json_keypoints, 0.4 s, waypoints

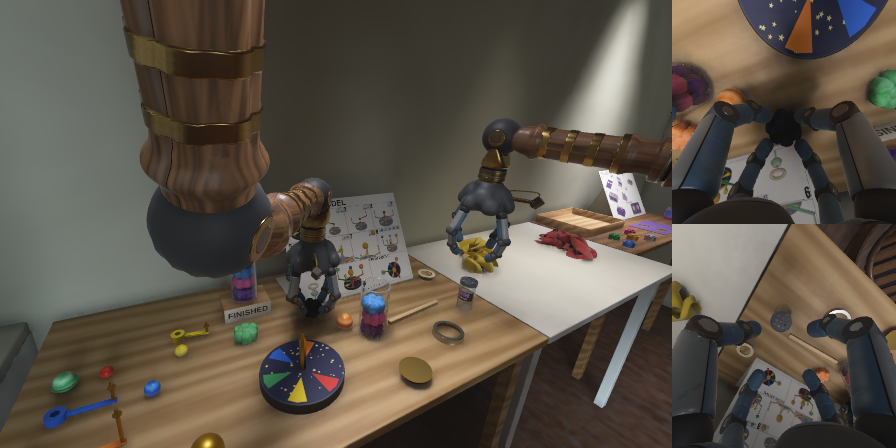R 556 -360 201, 8 -2 -100, 0 100 -2, 90, tips 0 -55 179, 55 0 179, 0 55 179, -55 0 178. L 623 65 58, 0 0 -100, -56 83 0, 49, tips 0 33 179, 35 0 178, 0 -35 178, -36 0 178. Base. Camera -36 247 516, 89 -32 -33, -33 -94 4
{"right": {"points": [546.5, -356.8, 320.3, 556.1, -414.3, 202.0, 556.4, -304.8, 199.5], "thumb": [0.0, -54.5, 178.6], "index": [54.8, -0.1, 178.7], "middle": [0.1, 54.6, 178.7], "ring": [-55.1, -0.4, 178.5]}, "left": {"points": [622.7, 64.9, 178.4, 603.9, 93.3, 58.3, 642.6, 36.2, 58.5], "thumb": [0.0, 33.2, 178.6], "index": [35.2, -0.1, 178.2], "middle": [0.5, -35.4, 178.1], "ring": [-36.1, -0.3, 178.3]}, "base": [0.0, 0.0, 0.000]}

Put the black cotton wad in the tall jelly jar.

{"right": {"points": [546.1, -356.5, 320.6, 555.8, -414.3, 202.3, 556.1, -304.6, 199.7], "index": [54.9, -0.1, 178.7], "middle": [0.1, 54.9, 178.7], "ring": [-55.2, -0.4, 178.4]}, "left": {"points": [588.6, 21.6, 259.8, 581.6, 43.4, 139.1, 603.2, -4.6, 140.6], "thumb": [0.0, 25.4, 175.4], "index": [24.0, 0.0, 174.1], "middle": [-0.5, -25.1, 175.0], "ring": [-24.4, -0.4, 174.0]}, "base": [0.0, 0.1, 0.000]}
